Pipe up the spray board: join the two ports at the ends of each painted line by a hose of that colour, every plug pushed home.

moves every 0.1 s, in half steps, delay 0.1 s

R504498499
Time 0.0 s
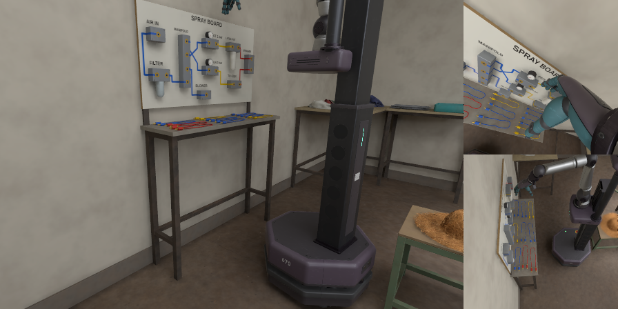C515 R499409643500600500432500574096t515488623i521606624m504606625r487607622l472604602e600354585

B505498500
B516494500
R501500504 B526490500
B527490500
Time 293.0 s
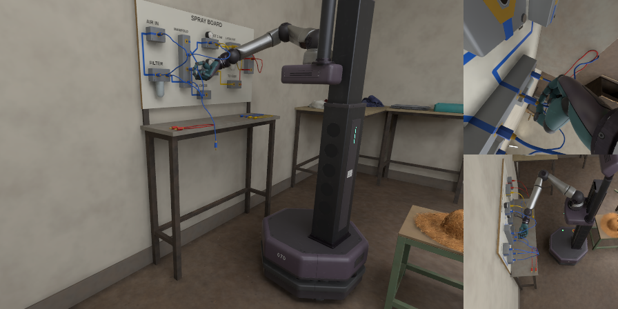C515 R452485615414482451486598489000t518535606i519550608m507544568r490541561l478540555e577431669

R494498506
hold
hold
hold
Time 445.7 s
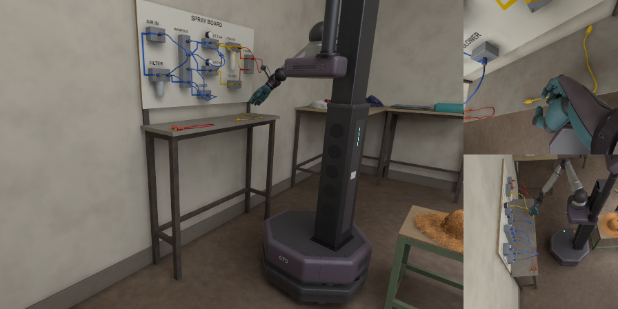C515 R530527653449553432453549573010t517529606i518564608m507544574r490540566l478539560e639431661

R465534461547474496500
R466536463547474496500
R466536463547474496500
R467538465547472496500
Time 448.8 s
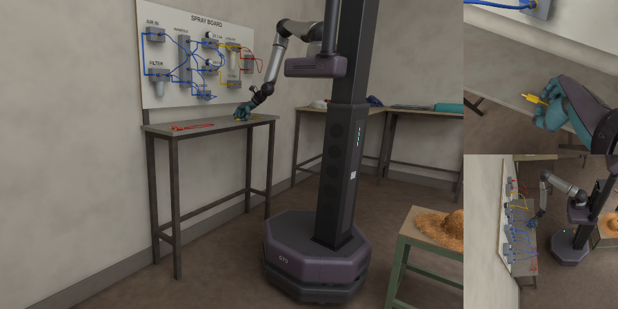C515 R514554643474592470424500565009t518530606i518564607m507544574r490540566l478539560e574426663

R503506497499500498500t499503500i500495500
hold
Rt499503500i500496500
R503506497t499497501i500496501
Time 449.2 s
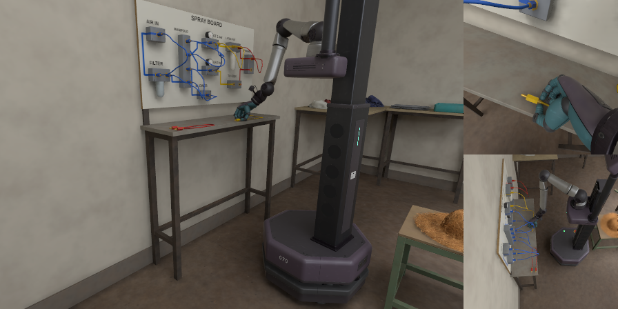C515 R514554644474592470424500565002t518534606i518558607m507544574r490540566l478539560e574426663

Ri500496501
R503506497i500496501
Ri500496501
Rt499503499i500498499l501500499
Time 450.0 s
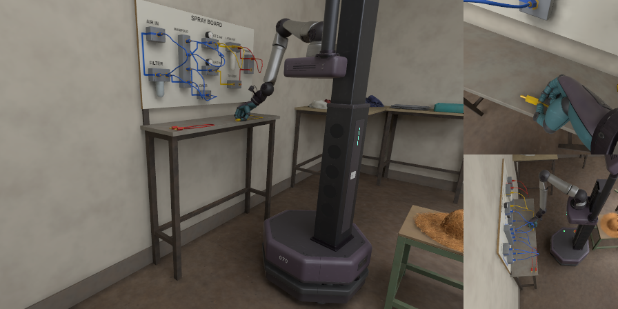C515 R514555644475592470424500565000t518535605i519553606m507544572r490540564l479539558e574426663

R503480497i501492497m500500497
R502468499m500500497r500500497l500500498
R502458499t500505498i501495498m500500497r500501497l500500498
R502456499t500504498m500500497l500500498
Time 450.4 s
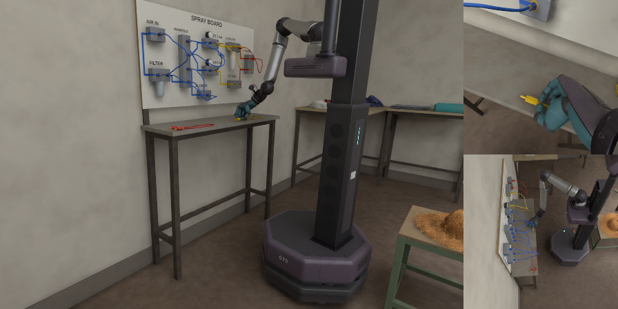C515 R514553643475592470424501565000t518536606i519552608m507544568r490540560l479540554e574424662

R502466499m500500497r500501498l500501498
Rt500505498
Rm500501498r499501499l500501499
hold
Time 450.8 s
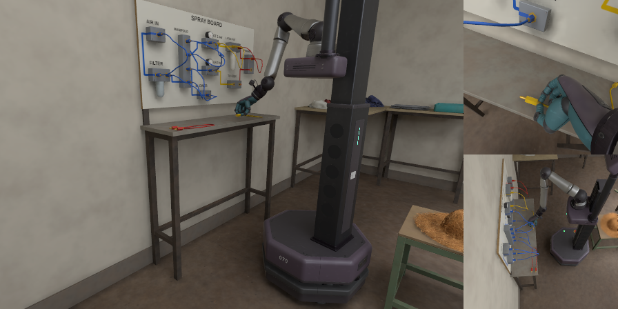C515 R514547644475592470424500565000t518535606i519552608m507544564r490541558l479541552e576418661

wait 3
R502500499
hold
hold
R504494499494502502500
R506486498487502506500
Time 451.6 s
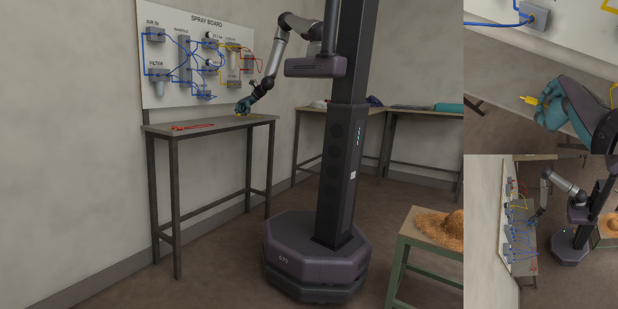C515 R514547644475592470424501565000t518535606i519552608m507545563r490542557l478541552e576418661

R508476497478504510500
R510468499470506512500
R512462498465508514500
R511456496459508516500
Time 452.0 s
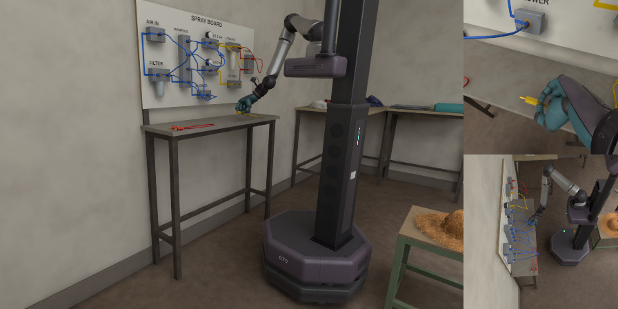C515 R515543643470587460426505567000t518535606i519552608m507545563r490542557l478541552e585420664

R513452495455508517500t500506498i501494497r500501499
R513450495451508519500t500505498i501495497
R514448497451510519500t500506497i501494497
R514446497451510519500i501495497l500501499
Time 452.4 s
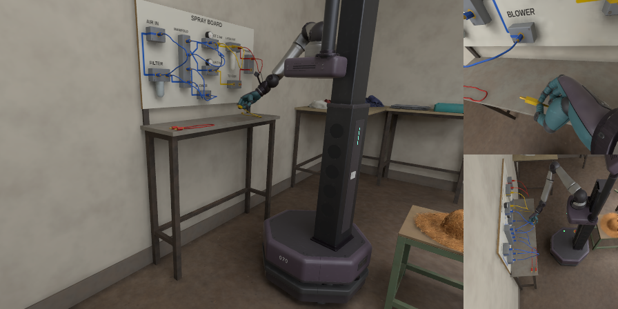C515 R516536641461571442428515568000t518535607i519552608m507545563r490542556l478541552e611429668

R514444497453510518500i501494497
R513440495453510516500t500505498i501495497
R514432493451510512500
R517424488452510508500l501500501
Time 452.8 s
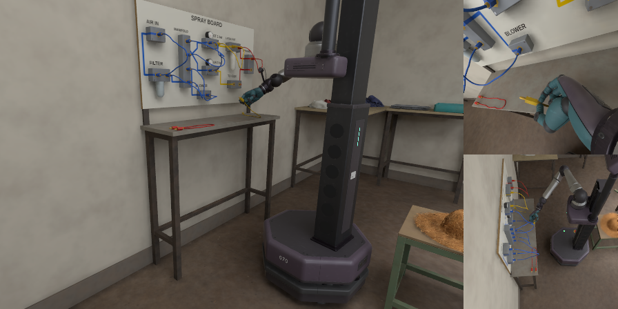C515 R518527640452551429430526566000t517535607i519552608m507545563r490542556l478542551e640451662

R519418483453510504500
R520414478452510502500
R519412476452510502500e541498471
R519412476452510502500e543496471
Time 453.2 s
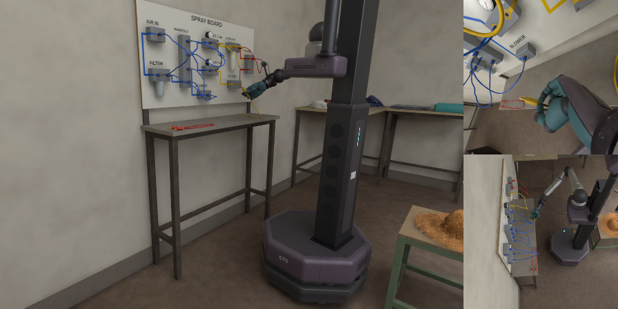C515 R521513637446530421433542562000t517535607i519552608m507545563r490543556l478542551e650457656

R519412475451510500500e539494472
R519412475451510500500e535490473
R519410475451510500500
R519406475453510497500
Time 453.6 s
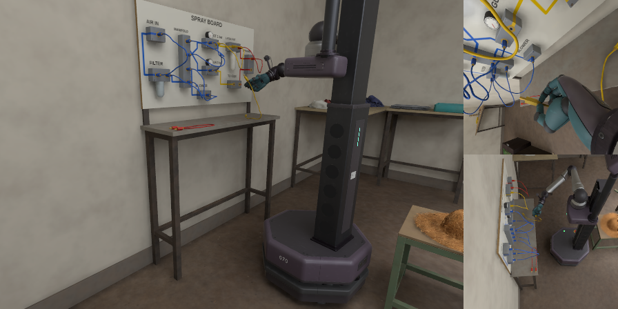C515 R524499634442509419436557552000t517535607i519552608m507545563r490543556l478542551e656455652

R517400471454508495500
R517394469454506490500
R514388468456506490500
R514386468458504487500e516426480
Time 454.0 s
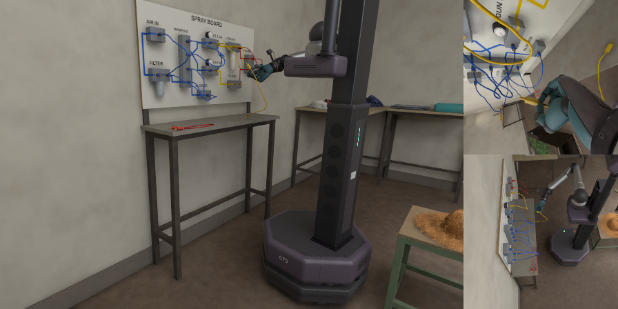C515 R526482630438491422441570539000t517535607i519552608m507545563r490543556l478542551e661448648

R512386466458504487500t501506497i501494497
R511386464458504487500t501508496i501493496
R509384465458504487500i502492495
R509384463458504487500t501510495l500500499
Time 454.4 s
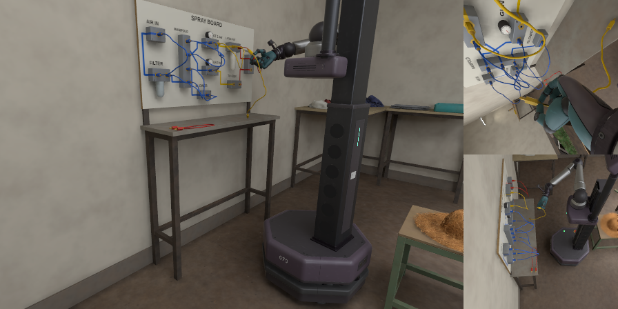C515 R528464625434479428448582524000t517535607i519552608m507545563r490543556l478542551e663436645

R507388464458504487500i502491494e510436469
R502402461458504487500t501511494i499490494e506446475
R493454467457504485500t502508495i500492495e495476498
R482510472454504484500t502505497i501495497m500500501r500500501l501499501
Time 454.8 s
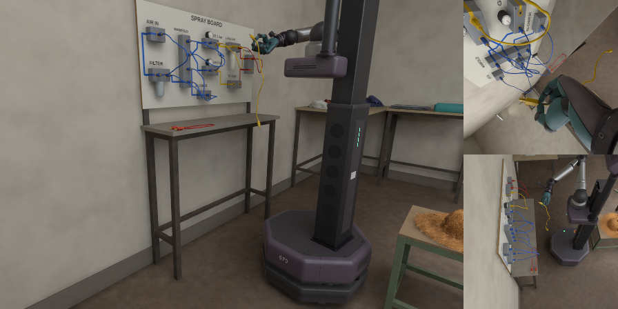C515 R529448621431470434454588508000t516536607i520552608m507545563r490543556l478542551e665424640

R477558483454504484500t501505498m500499503r500499502l501499503
R475580489454502482500m500499504r500499503l501499503
R475590494456502481500r500499503
R474592498456502481500m500500502l500499502
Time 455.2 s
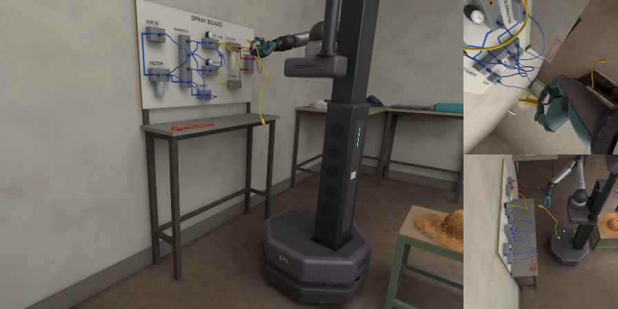C515 R525452618427461445461591486000t516535607i520552608m507544566r490542558l479541553e662427645

R473594501456504481500
R470596504456504481500r500500501e454572545
R465604508468502486500m500500501e450580545
R457612517e443586545
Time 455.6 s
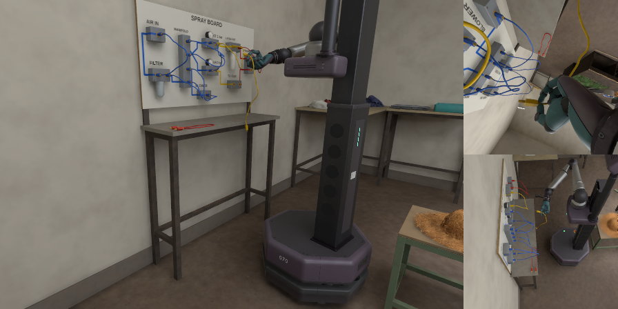C515 R520468619421455458471588462000t516535607i520552608m507544568r490541561l478540555e655437652

R445612531e437586543
R434604548e428578542
R423576566e417556541
R417548584e416532539
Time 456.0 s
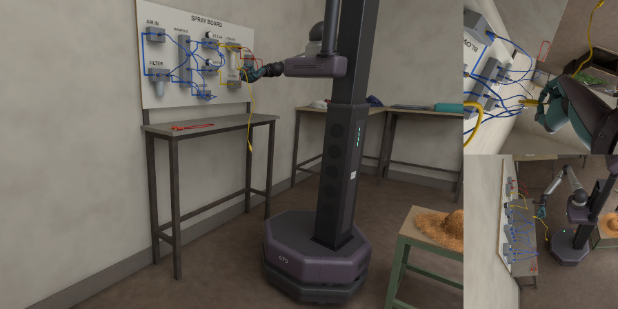C515 R512485625421455460473586457000t516535607i520552608m507544569r490541561l478540555e646450659

R416514599e413510536
R418490606e418492532
R430474604m500500499r500500499l501500499e431482526
R441468594m500500498e439476521
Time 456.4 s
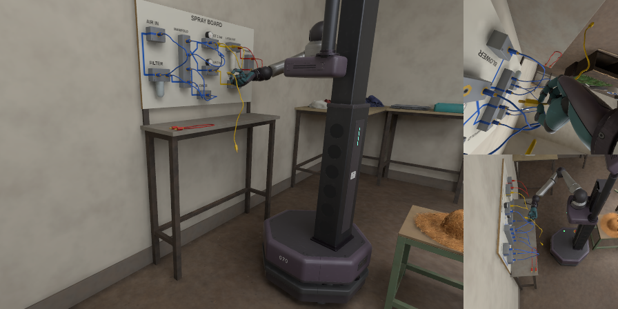C515 R498488640420455459473586457000t516535607i520552608m507544568r490541561l478540555e632454665

R455466579e448480516
R466472560e463486510
R479480539r500501499l500501499
Rm500500499r500501498
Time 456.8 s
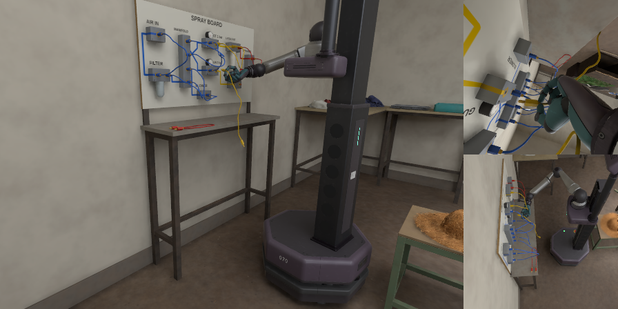C515 R491484652420455459473586457000t516535607i520552608m507544567r490541560l479540554e623451668

Rl500501499
hold
hold
hold
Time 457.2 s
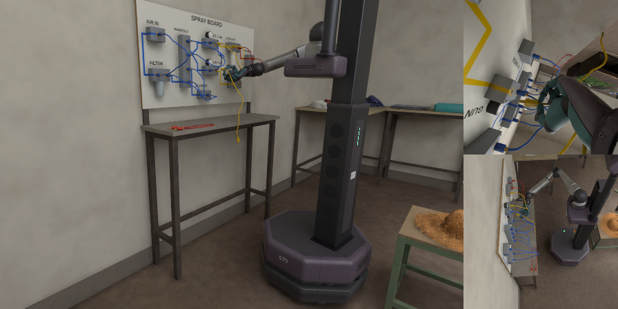C515 R490483654420455460473586457000t516535607i520552608m507544566r490542558l478541553e622451668

hold
hold
hold
hold
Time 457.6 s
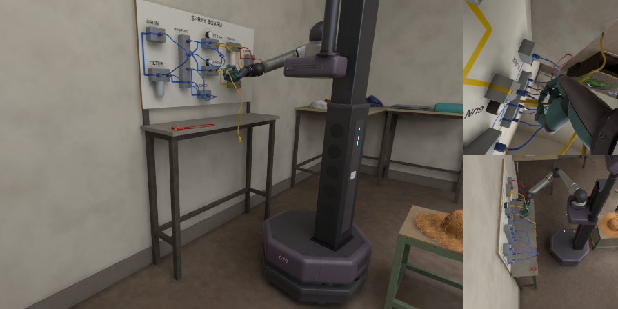C515 R490483654420455460473586457000t516535607i520552608m507544566r490542558l478541553e622451668

hold
hold
hold
hold
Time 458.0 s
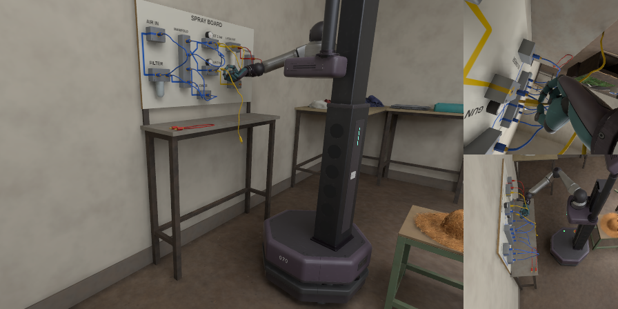C515 R490483654420455460473586457000t516535607i520552608m507544566r490542558l478541553e622451668

hold
R497502499499494496500
R494504502496486495500
R491506503496480493500
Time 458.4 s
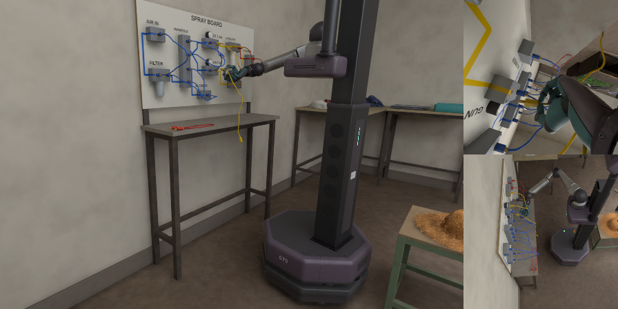C515 R490483654420456459474586457000t516535607i520552608m507544566r490542558l478541553e622450668

R489506504494478494500
R489506504494478494500
R491506503494478494500
R489504506496484495500
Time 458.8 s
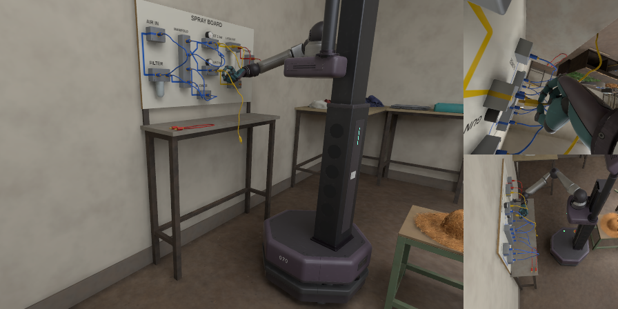C515 R488485655424457451483586451000t516535607i520552608m507544566r490542558l478541553e615449669

R488502508
R488500508
R491498510
R492498507
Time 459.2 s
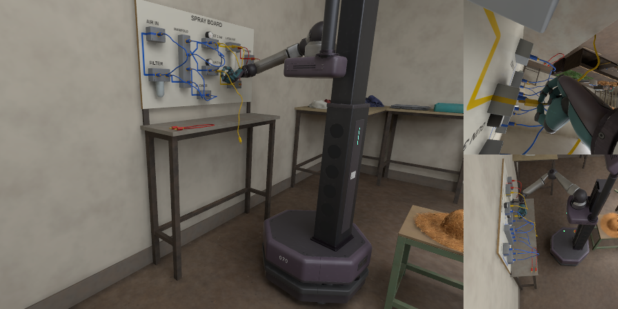C515 R487485656426458448487585449000t516535607i520552608m507544566r490542558l478541553e609449670

R492498507
R492496507
R492494507
Rm500500499
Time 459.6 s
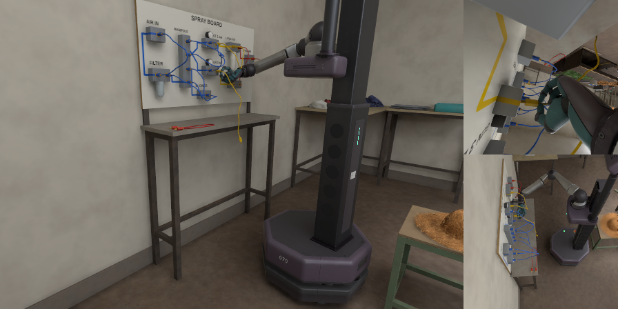C515 R485485657426458448487585449000t516535607i520552608m507544566r490542558l478541553e607449670

hold
R498496505m500500501r500500501
Rl500499501
Rm500500502
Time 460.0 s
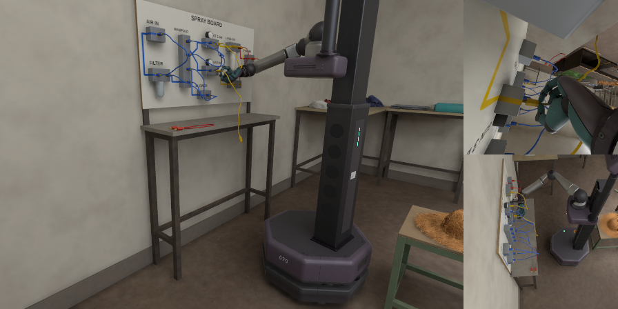C515 R485485657426458448487585449000t515536607i520552608m507544566r490542559l478541553e607449670

R499498503r500499501l501499501
Rm500500502r500499501l501500501
R497498503500506500500r500499502l501500501
R494496506499520498500m499500502l500500502
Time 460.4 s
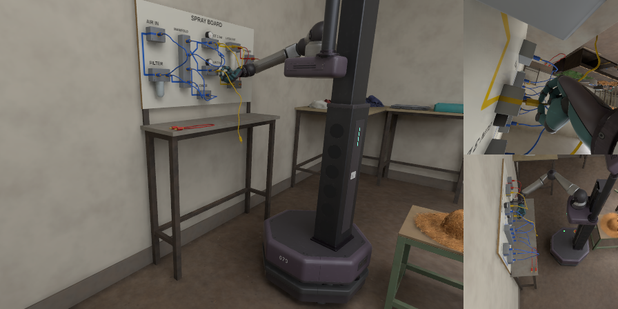C515 R485485658426458448487585449000t515536607i520552608m507544568r490541560l479540554e607449670

R491492510499530498500r500500502
R490490514499528498500m500500502
R488490519
R486492520t503505497i500494497
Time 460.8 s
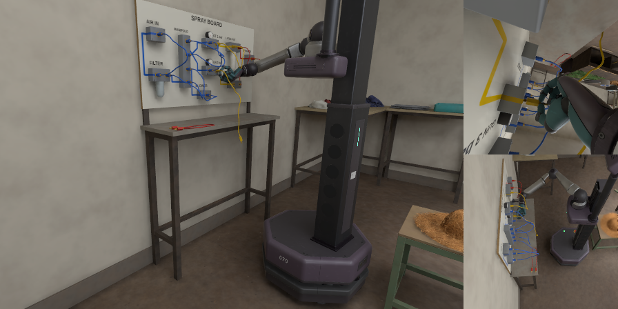C515 R484484658420458457482585450000t515536607i520553608m506544570r490541562l478540556e611448670

R483492525
R480494528t503506497i501492496m500500499e484508501
R479496531
Rt503507496i502490495r500500499
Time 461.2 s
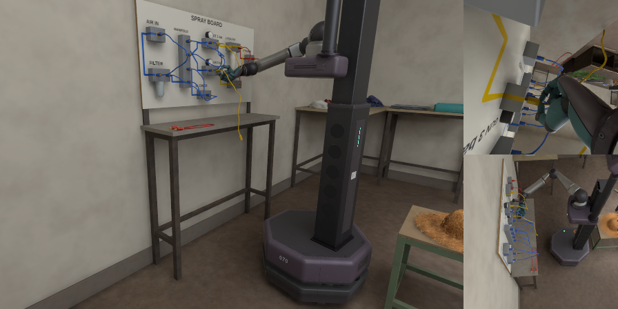C515 R483483659419458458482585450000t515537606i519555608m507544570r490541562l478540556e611448670

hold
Rt503508496i502488494m500500499l500500499
hold
Rt503509495i502486493m500500499r500500499
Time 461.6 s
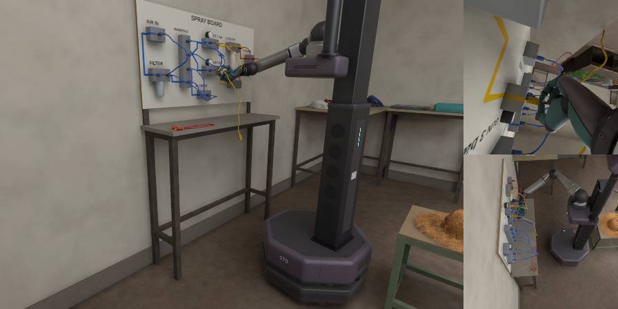C515 R483483659419458458482585450000t516538606i520555608m507544569r490541561l478540556e610449670

Rm500500499
Rt503510494l501500499
Rt504511494i502486493m500500499r500501499
Rm500500499
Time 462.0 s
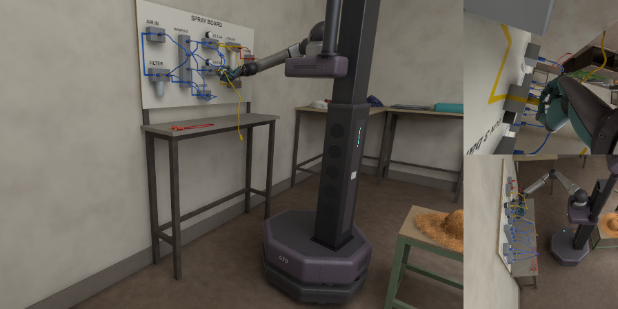C515 R483483660419458459482585450000t515538606i519554607m507544568r490541561l478540555e610449670

Rt504512493i503485492
hold
hold
R492496509500502500500t504513492i503484491m500500499r499500499l500501499
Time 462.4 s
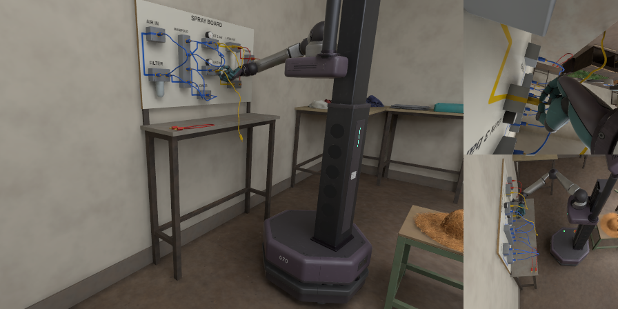C515 R483483660419458459481585450000t515538606i519554607m507544567r490542560l479540554e610449670

R499498498500500500500t504509495i502489494m500500501r499500500l500501500
R501498497t503499499i500501499m500500502r500500502l500500502
R501498497t502491501i498511500m499500506l500500503
R502498499t502489502i497513500m499500506r500497504l501498505
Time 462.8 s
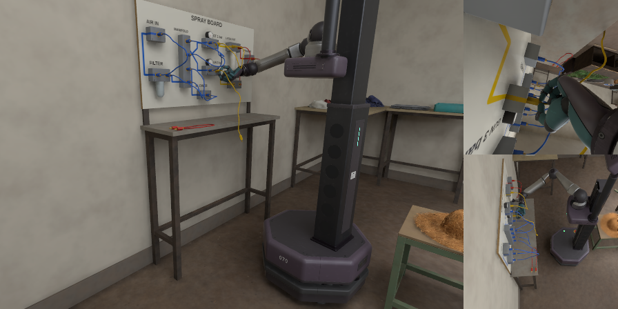C515 R483484660419458459482585450000t516537606i519555607m507544569r490542561l479540555e611449670

R504500501t502488503i498511501m500499504r500498504l501498503
R510502505t502492501i499504500m500500502r500499504l500499502
R517506507t500499499l500500501
R529512509t500502499i500499500r500501501
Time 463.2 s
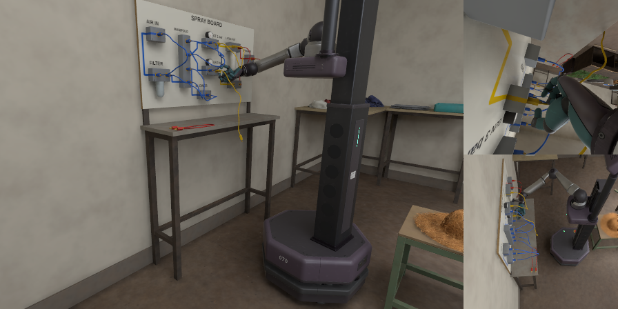C515 R484484661419458459482585450015t518525607i517567608m506543574r490539565l479539559e611448670

R539516510498500501500
R547518507490500501500
R554520505480500503500
R564524501468498505500
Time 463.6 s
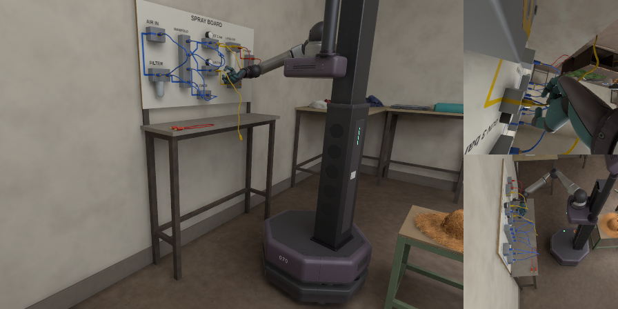C515 R488486662419457459481584449013t518527607i517567608m506544574r490540566l479539560e615450669

R575532502457498504500
R587542500453500499500e561562479
R597552498454500495500
R601558493458502487500
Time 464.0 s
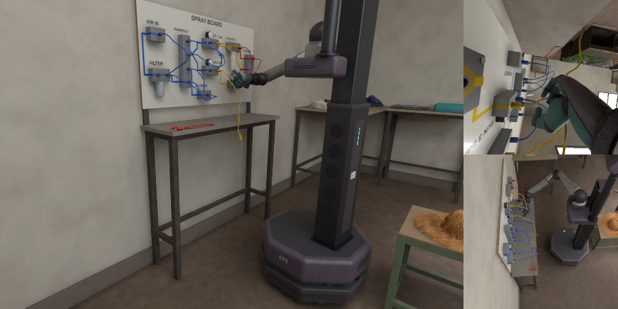C515 R501492663420449470481570431013t518527607i517567608m506544574r490540566l479539560e623457667

R602560490460502482500
R599564485462504477500
R598568483465504472500
R594570478469504466500e559490475
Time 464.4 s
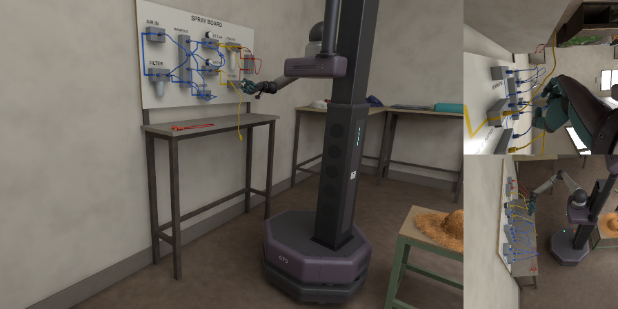C515 R517501663414452483486555418013t518527607i517567608m506544574r490540566l479539560e634462663

R593572474472506463500
R589574469474508460500
R584578467475510458500
R577582461476510455500
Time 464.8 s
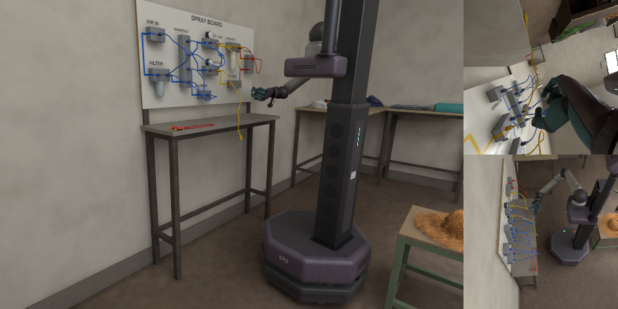C515 R531514659406468493492544410013t518527607i517567608m506544574r490540566l479539560e643459659

R572586458477512453500
R562588453479512452500e520470491
R554592448479514450500e514480493
R537594443479514452500e502492499
